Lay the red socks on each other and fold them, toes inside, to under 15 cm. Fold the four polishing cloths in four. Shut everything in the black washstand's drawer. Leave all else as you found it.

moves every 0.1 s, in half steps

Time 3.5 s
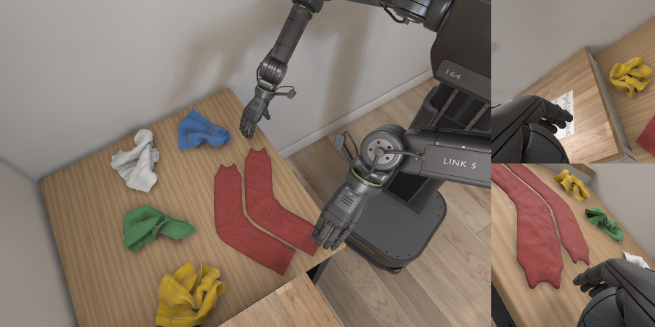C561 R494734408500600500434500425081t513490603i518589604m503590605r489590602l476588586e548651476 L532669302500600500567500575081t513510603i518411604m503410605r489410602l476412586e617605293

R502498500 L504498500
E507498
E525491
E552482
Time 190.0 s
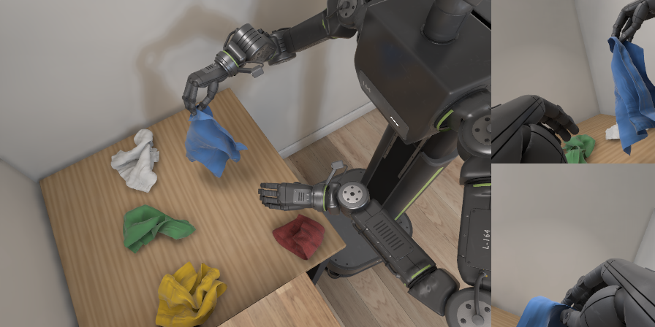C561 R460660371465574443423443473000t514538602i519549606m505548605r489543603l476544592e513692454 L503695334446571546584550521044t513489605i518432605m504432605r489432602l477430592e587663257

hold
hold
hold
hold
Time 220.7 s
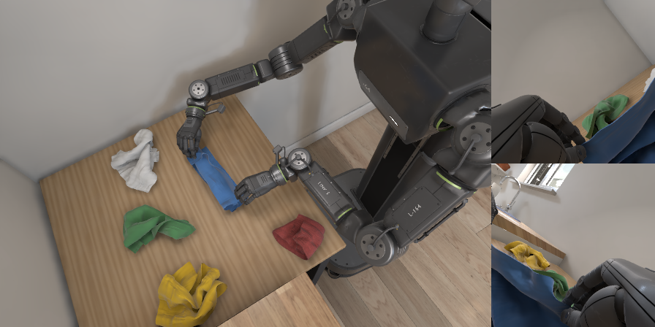C561 R442731383496579439469441426000t514538602i519549606m505548605r489543603l476544592e519700447 L479730346439578484569561539000t514462602i518451606m503455604r489458602l477456592e566702300

R522526515490496513500 L525532519491498511500e540538540
R517520511494496510500 L518524514492498510500e528526531
hold
hold
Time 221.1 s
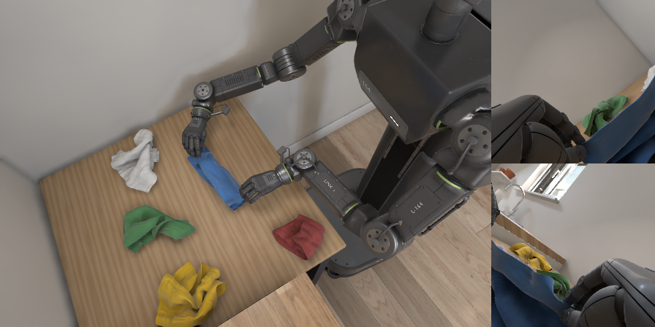C561 R444734385493576435474436428000t514538602i519549606m505548605r489543603l476544592e521702446 L482734348436574480565566536000t514462602i518451606m503455604r489458602l477456592e571706305

hold
hold
hold
hold
R500484496502502494500 L498484490506504496500e508500492
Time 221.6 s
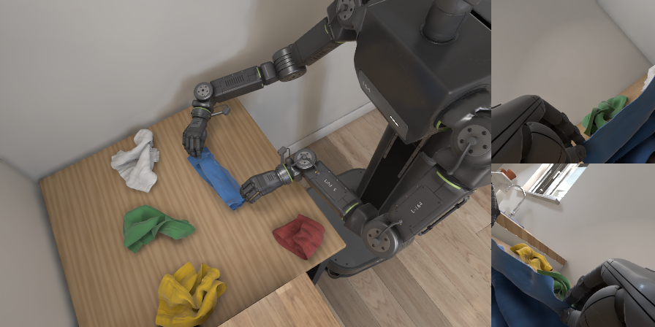C561 R444735385493576435475436428000t514538602i519549606m505548605r489543603l476544592e521702446 L482735349435573480565567536000t514462602i518451606m503455604r489458602l477456592e571707306

R498470490505506489500 L491468481509506493500e515502485
R497456486506508485500 L487456475512510492500e520502478
R497452486509510484500 L484450472513510490500e520500478
R497450486509510484500 L484448472513512490500e511494474
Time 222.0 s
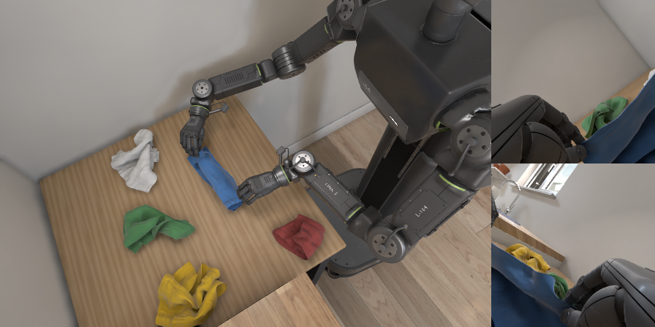C561 R444730383496578438468440427000t514538602i519549606m505548605r489543603l476544592e521701448 L480729346438577486569562537000t514462602i518451606m503455604r489458602l477456592e574707303

R495452485508508482500 L484448472513512490500e500486468
R495452485508508482500 L484448472512512492500
R495450485508508482500 L484448472514512493500
R495450485507510483500 L484448472515512491500
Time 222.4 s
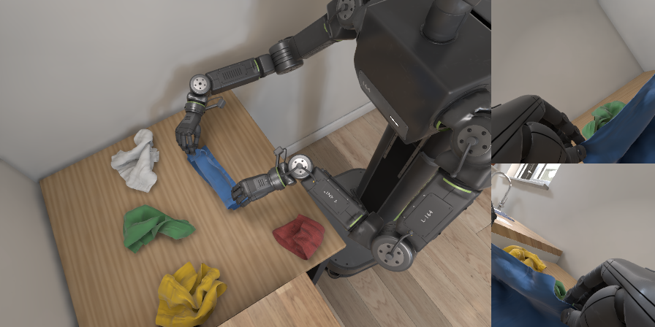C561 R443722381501581442459447426000t514538602i519549606m505548605r489543603l476544592e518698451 L477722342442581496575555536000t514462602i518451606m503455604r489458602l477456592e574704298

R497452486507510483500 L484446472513512490500
R499454482503510486500 L484448472512510492500
R499454480500510489500 L484448470509510495500
R500458478499510491500 L485450468508508497500
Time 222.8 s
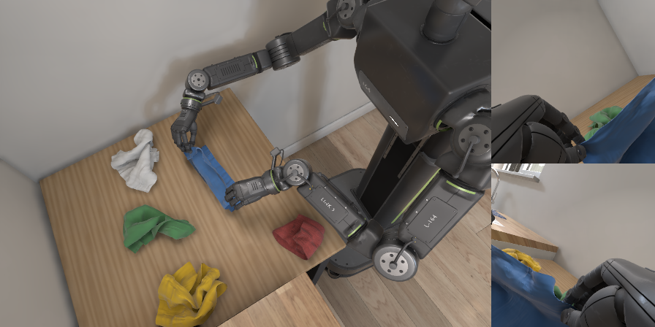C561 R442715379505582444451453427000t514538602i519549606m505548605r489543603l476544592e516696453 L474714338446584505579549535000t514462602i518451606m503455604r489458602l477456592e572700292

R498458478499510493500 L488450467507508499500e486466462
R498458478499512493500 L488450467505508498500
R500458478497512492500 L488450467506508496500
R500458478497512492500 L486450466506508496500
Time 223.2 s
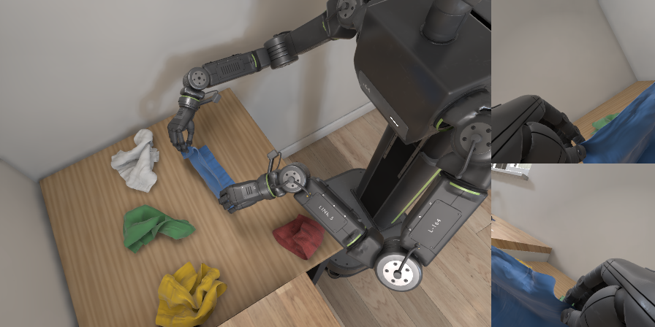C561 R441709375505582443444454430000t514538602i519549606m505548605r489543603l476544592e515695453 L472706333447585510582547533000t514462602i518451606m503455604r489458602l477456592e570695286

R500460478497510492500 L486450466508508497500
R500460478497510492500 L486452466507508499500
R500458478497510492500 L488450467507508499500
R500458478497512492500 L488450467505508498500
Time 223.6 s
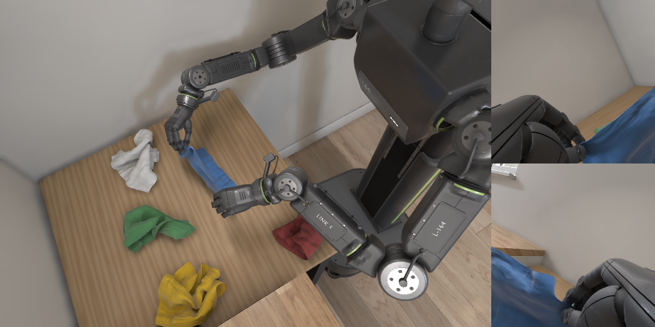C561 R441704372505581441439456434000t514538602i519549606m505548605r489543603l476544592e513694452 L470700328449585515584544532000t514462602i518451606m503455604r489458602l477456592e569690281

R499458480499512493500 L487450469506506496500
R496458483498512495500e484484498 L485452472503506497500
R492456488497510497500 L484452481503506499500
R490454492497510497500 L485450485
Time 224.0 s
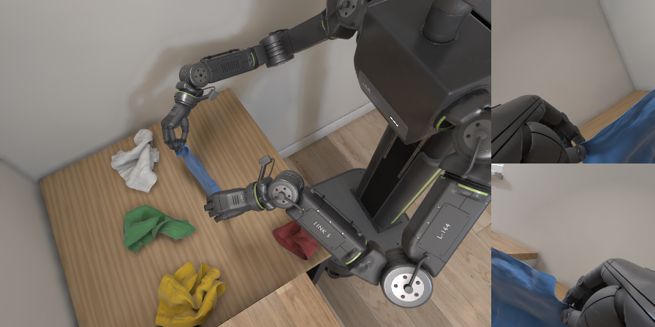C561 R440696369504580440433458439000t514538602i519549606m505548605r489543603l476544592e511691452 L467691323452585519586542529000t514462602i518451606m503455604r489458602l477456592e567685277

R490454492497510497500 L485450489500504500500
R490454492496512498500 L485452489500504500500
R490456492496510498500 L485452489e480468490
R493468495498508499500 L490466494
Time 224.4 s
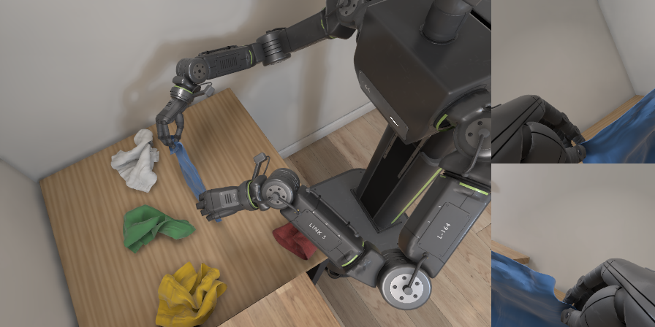C561 R438689368502579438429458444000t514538602i519549606m505548605r489543603l476544592e509689451 L464684321452585520586542528000t514462602i518451606m503455604r489458602l477456592e564680276

L495480496500502500500
hold
hold
R503496499
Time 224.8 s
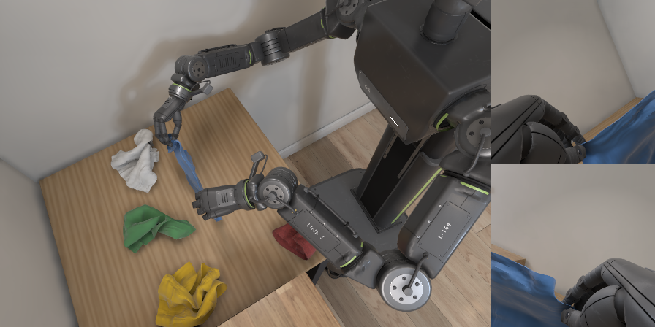C561 R437687367501579438428458445000t514538602i519549606m505548605r489543603l476544592e508689451 L463681321452585521587542527000t514462602i518451606m503455604r489458602l477456592e563678275

hold
hold
hold
hold
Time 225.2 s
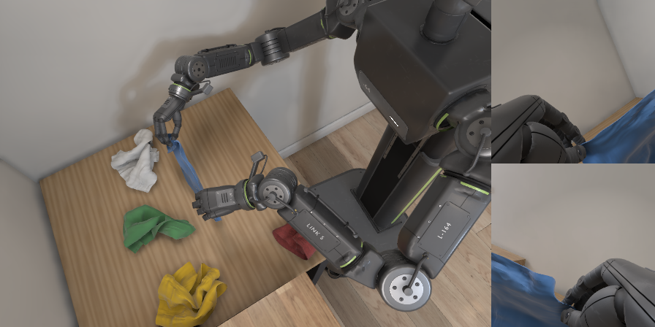C561 R437687367501579438428458445000t514538602i519549606m505548605r489543603l476544592e508689451 L463681321452585521587542527000t514462602i518451606m503455604r489458602l477456592e563678275

hold
hold
hold
hold
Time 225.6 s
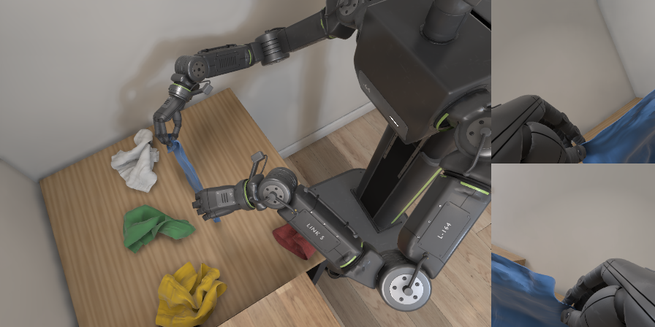C561 R437687367501579438428458445000t514538602i519549606m505548605r489543603l476544592e508689451 L463681321452585521587542527000t514462602i518451606m503455604r489458602l477456592e563678275

hold
hold
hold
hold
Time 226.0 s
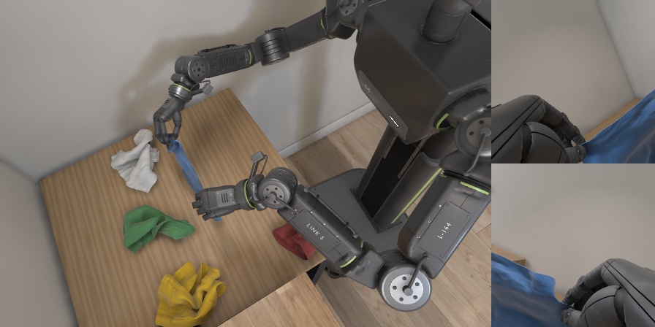C561 R437687367501579438428458445000t514538602i519549606m505548605r489543603l476544592e508689451 L463681321452585521587542527000t514462602i518451606m503455604r489458602l477456592e563678275

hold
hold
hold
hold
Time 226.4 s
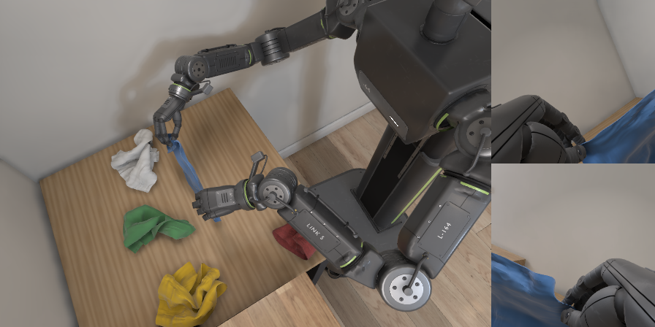C561 R437687367501579438428458445000t514538602i519549606m505548605r489543603l476544592e508689451 L463681321452585521587542527000t514462602i518451606m503455604r489458602l477456592e563678275

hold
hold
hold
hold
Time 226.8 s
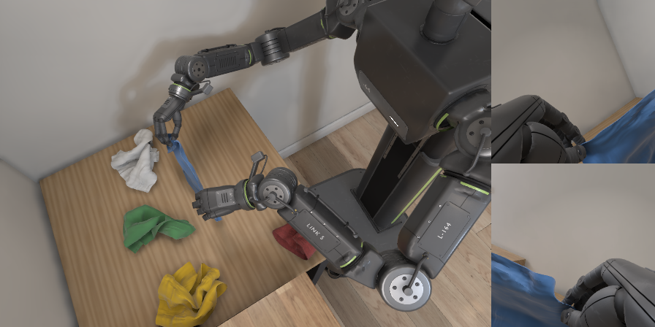C561 R437687367501579438428458445000t514538602i519549606m505548605r489543603l476544592e508689451 L463681321452585521587542527000t514462602i518451606m503455604r489458602l477456592e563678275

R562520534497494501500 L562520532499502502500
R621548567498488504500 L624550566498504506500
R678596599504480512500 L680600598495508507500e609584504
R703636610508472523500e677522642 L704640614492510510500e638600518
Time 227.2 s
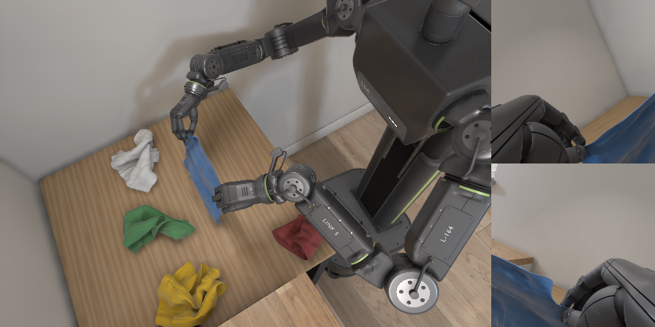C561 R451694375502578438431456442000t514538602i519549606m505548605r489543603l476544592e519692463 L477689328451585520586544525000t514462602i518451606m503455604r489458602l477456592e571685275

R696670602507466529500e686522609 L699678610487512512500e657600534
R671688588505462535500e681530560 L681698601481512516500e664590548
R639684572502464538500 L655698586480514518500e653570554
R613668562502468538500 L634684575481516516500e629550553
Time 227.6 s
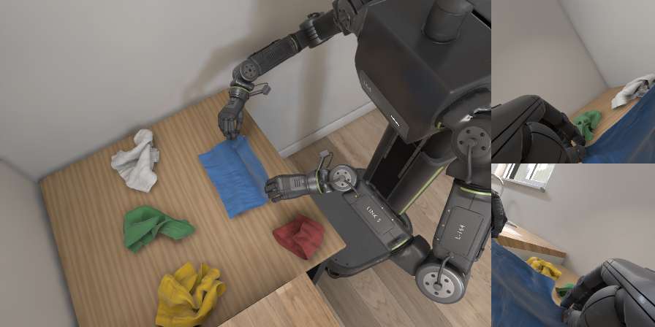C561 R478721390499580440452447430000t514538602i519549606m505548605r489543603l476544592e548697476 L505718344445582515584553516000t514462602i518451606m503455604r489458602l477456592e596700281

R590630550500472532500 L610648563484518513500e599532543
R573594539500476526500 L589610552485516509500e569520533
R555558529501482518500 L566572538490512504500
R539536520 L546546525493508501500
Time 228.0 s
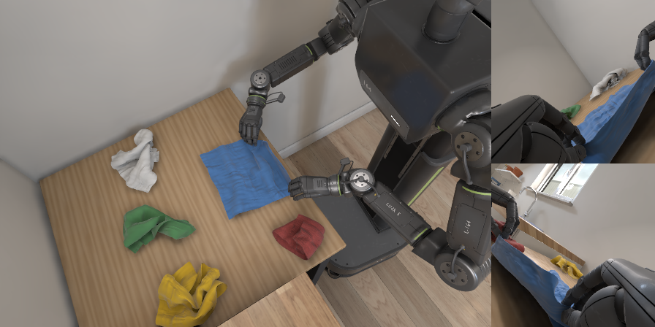C561 R491739397494580440471441425000t513538602i519549606m505548605r489543603l476544592e562701473 L520738353441580513581559504000t514462602i518451606m503455604r489458602l477456592e609704288

R523518512502494505500 L529524514
L515510506
hold
R504500502
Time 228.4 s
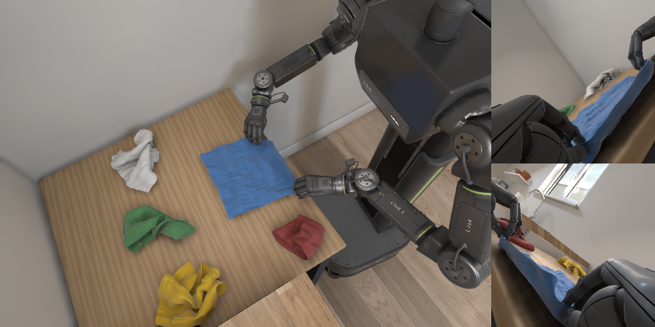C561 R493741399494580440474441424000t513538602i519549606m505548605r489543603l476544592e564701473 L523741355442580513581559502000t514462602i518451606m503455604r489458602l477456592e611705289

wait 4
L500500500
L498500499
hold
hold
